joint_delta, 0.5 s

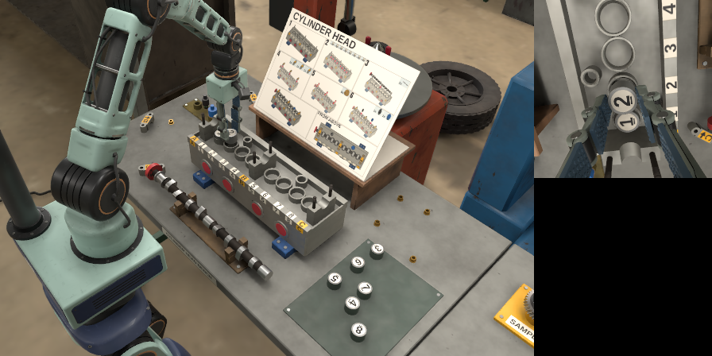R joints -20 32 1 103 -1 45 -78, 491 173 183, 0 0 -100, -99 -16 0, 34. Torso joints 427. Base. Camera -175 -737 1120, 47 53 -71, 75 -66 0

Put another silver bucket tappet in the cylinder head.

R502518502505498477497466 B500500500
